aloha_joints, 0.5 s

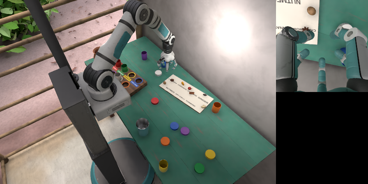R joints -17 50 93 0 37 -37, 605 167 120, 0 0 -100, 60 80 0, 63, tips 0 -39 147, 38 -12 147, 23 32 146, -23 32 146, -38 -13 147. Torso joints 890. Base. Camera -66 -694 1123, 28 59 -76, 86 -51 -9
[-0.294, 0.871, 1.629, 0.006, 0.643, -0.643, 0.40, 0.000, -0.039, 0.147, 0.038, -0.012, 0.147, 0.023, 0.032, 0.146, -0.023, 0.032, 0.146, -0.038, -0.013, 0.147, 0.890, 0.000, 0.000, 0.000]

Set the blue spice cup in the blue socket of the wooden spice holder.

[-0.419, 1.073, 1.224, 0.006, 0.845, -0.512, 0.40, 0.000, -0.040, 0.147, 0.038, -0.012, 0.147, 0.023, 0.032, 0.146, -0.024, 0.033, 0.146, -0.038, -0.012, 0.147, 0.890, 0.000, 0.000, 0.000]
